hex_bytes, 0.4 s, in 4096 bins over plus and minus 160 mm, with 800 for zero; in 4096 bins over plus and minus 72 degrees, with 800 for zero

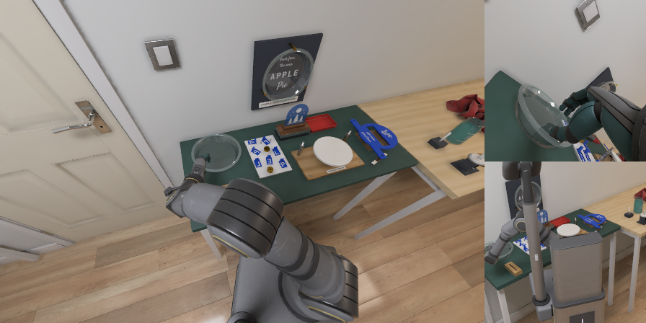R -140 572 403, 12 82 56, 18 -57 80, 32, tips 13 18 105, 20 62 106, 5 62 105. Base. Camera 1460, 0 80 60, 100 0 0

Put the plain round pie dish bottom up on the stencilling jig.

7FE77293E8008008009A6800800800800800800800800800800800800
